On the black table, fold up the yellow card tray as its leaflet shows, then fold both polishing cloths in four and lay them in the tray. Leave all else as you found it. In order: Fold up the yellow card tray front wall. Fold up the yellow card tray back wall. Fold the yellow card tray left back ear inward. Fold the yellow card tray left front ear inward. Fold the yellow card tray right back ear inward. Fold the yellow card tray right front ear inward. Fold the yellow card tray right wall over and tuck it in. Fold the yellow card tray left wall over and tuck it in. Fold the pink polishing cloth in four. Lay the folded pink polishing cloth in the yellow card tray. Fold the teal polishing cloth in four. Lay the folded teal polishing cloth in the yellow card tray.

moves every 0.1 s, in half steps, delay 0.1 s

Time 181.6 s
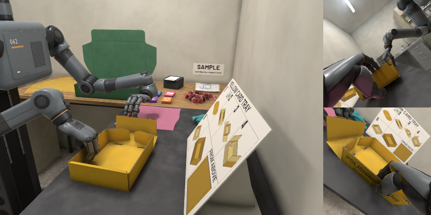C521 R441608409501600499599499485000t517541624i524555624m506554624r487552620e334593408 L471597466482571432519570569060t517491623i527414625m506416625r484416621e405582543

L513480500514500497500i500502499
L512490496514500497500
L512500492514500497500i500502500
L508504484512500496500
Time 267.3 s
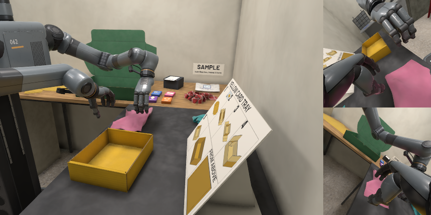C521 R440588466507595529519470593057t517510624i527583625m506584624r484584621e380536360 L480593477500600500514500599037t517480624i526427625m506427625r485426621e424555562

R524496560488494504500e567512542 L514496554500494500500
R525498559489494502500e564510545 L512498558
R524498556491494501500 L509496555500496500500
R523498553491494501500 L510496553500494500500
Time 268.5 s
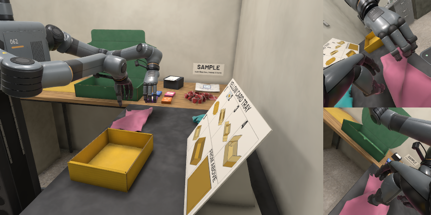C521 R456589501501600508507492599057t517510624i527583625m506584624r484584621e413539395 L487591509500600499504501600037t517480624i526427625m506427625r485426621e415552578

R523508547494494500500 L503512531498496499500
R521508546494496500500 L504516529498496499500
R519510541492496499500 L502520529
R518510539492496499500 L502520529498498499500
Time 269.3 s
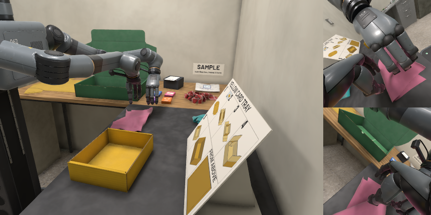C521 R464595518500600498500502600057t517510624i527583625m506584624r484584621e420537419 L488600521500600496501504600037t517480624i526427625m506427625r485426621e410554581

R512528526498500499500 L501522520500496500500
R511530523496498499500 L500520517
R509530521 L500512511498500499500
R508526518498500499500 L499504504
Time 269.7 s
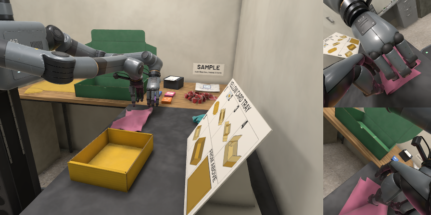C521 R467601523500600496499504600057t517510624i527583625m506584624r484584621e420539428 L488604525500600496499504600037t517480624i526427625m506427625r485426621e409555582

R505516510
hold
hold
R499500497
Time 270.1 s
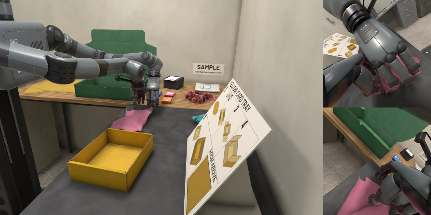C521 R467603524500600496499504600057t517510624i527583625m506584624r484584621e419540431 L488604525500600495500505600037t517480624i526427625m506427625r485426621e409555582

L500500500
R500508500 L500508500
R499516502 L500518500
R497522503 L497524501
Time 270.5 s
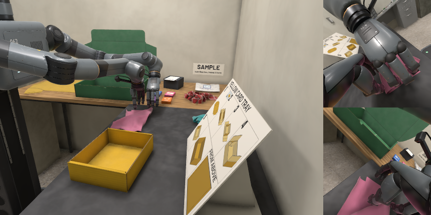C521 R467605524500600496499504600057t517510624i527583625m506584624r484584621e419541431 L488606525500600496499504600037t517480624i526427625m506427625r485426621e409556581

R497520503 L498524499
R499516502 L498520499
R500514500 L498516499
R498512499 L500514500
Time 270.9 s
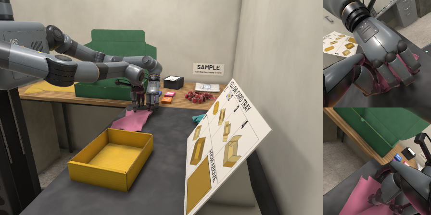C521 R467609525500600496500504600057t517510624i527583625m506584624r484584621e418543432 L488610525500600495500505600037t517480624i526427625m506427625r485426621e408557581

R497510501 L500512500
R499508502 L500506500
L500504500
hold
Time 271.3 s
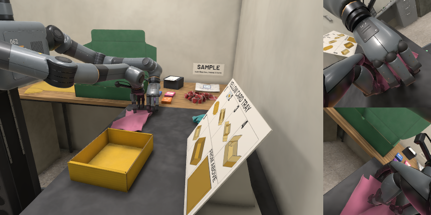C521 R467611525500600496499504600057t517510624i527583625m506584624r484584621e418544433 L488612525500600496500504600037t517480624i526427625m506427625r485426621e408558580

hold
hold
R498504499e504494501 L498502499
R498508499 L498506499
R500508500 L500506500
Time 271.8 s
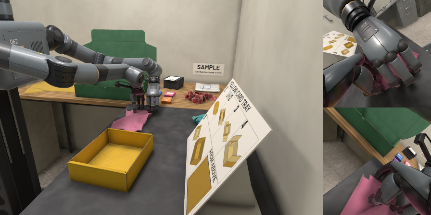C521 R467611525500600496499504600057t517510624i527583625m506584624r484584621e418543433 L488612525500600496500504600037t517480624i526427625m506427625r485426621e408558580

R500506500 L500506500
R500504500
hold
L500506500
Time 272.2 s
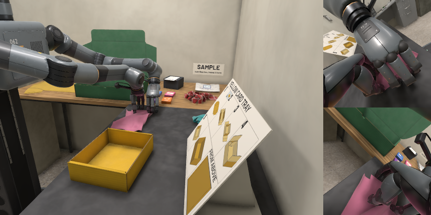C521 R467612525500600496499504600057t517510624i527583625m506583624r484584621e418544433 L488613525500600496500504600037t517480624i526427625m506427625r485426621e408558580

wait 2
Ri500501500
R501504498t500501499i500497500m500497500r500497500 Lt500497500i500504500m500503500r500503500
Rt500506499i499492500m500492500r501492500 Lt500495500i499506500m500505500r501506500
R501504496t500511500i499488500m500488500r501488500 Lt500495500i499506500m500505500
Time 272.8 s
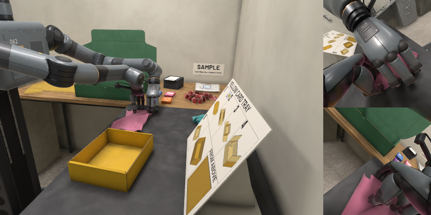C521 R467612525500600496499504600052t517512623i527582625m506580624r484580621e418544433 L488613525500600496500504600032t516478624i526430625m506430625r485429621e408558580

Rt500512500i499488500m500488500r501488500 L499504497t500495500i499506500m500505500r501506500
R501504492t500510500i499493500m500495500r501494499 L500504496t500495500m500504500
Rt500503500i499495500m500496500r500497500
R500504494t500502500i500496500 Li500503499r500505500
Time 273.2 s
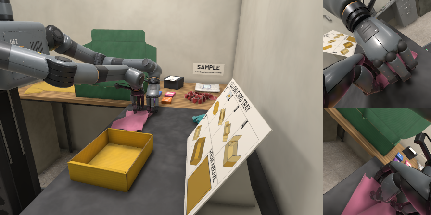C521 R467612524500600496499504600031t517524624i526572625m506570624r485569621e418544432 L488613525500600496499504600022t516474624i525435625m506435625r486435621e408558580

R500504494m500499500r500495500 L501504496t501492498i499506498m500502499r501507500
Rt500507499i500494499m500498500r500494500 Lt501489497i499508498m500503499
R502504494t500511497i499492498m500496499 Lt501491498i500505499
Rm500496499r500497500 L499502497t501496499
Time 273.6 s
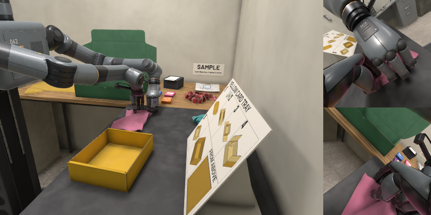C521 R467612524500600496499504600020t517530623i525566624m506567624r486564621e418544432 L488613524500600496500504600009t517465622i524442623m506437624r486442621e408559580

R500504496t500505499r500497500 Lt500500501r500502500
R499502497t500499501i500500501m500499500 Lt500502501i500499501
Rt500496502i500501501 Lt500503501
Rr500498500 Lm500501501r500501500
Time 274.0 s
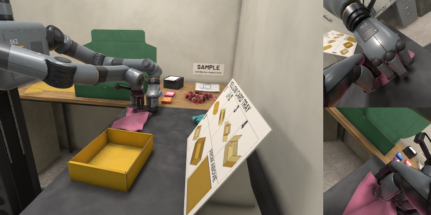C521 R467612523500600496500504600015t517532622i525563624m506565624r486562621e418544431 L488613524500600496500504600010t517466622i525441624m506438624r487444621e408559580

Rm500499501r500498500 Lt500503501r500501500
Rr500498499
Rt500497501 Lr500501500
Rm500499500r500498500 Lr500501500
hold
Rt500502500i500498500m500498500 Lt500498500i500502500m500502500
Rt500506498i500496499m500497499 Lt500494499i500505499m500503499
R499504497t501509498i500494499m500496499 Lt501491497i499507498m500504498r500501500
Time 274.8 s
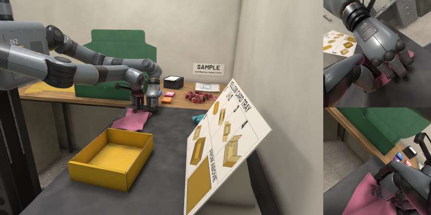C521 R467612523500600496499504600013t517532623i525562624m506562624r486559621e418544431 L488613524500600496500504600007t517465623i524443624m506440624r487445621e408559580

Rt501509498r500498500 L501502498t501491497r500502500
R499502497 Li500505499m500503500
R500502496t501505499i500497500m500498500r500497499 L501502498m500502500
Rm500497499
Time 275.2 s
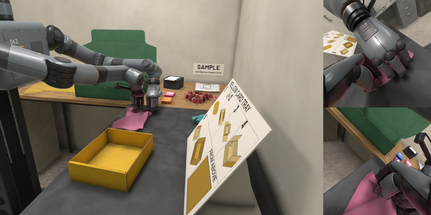C521 R467612523500600496499504600003t517539621i525558624m506560624r486558622e418544431 L488613524500600496499504600001t518461621i524445624m506443624r487447621e408559580

Rt501504499i500496499m500497499r500496499 Lm500502499r500501500
R501502496t501504499 L501502498t500494499i500505498
Ri500496499m500497500 Lm500501500
R501502498t501505499 Li500506498m500501500
Rm500497499r500497500 Lt500494498r500501500
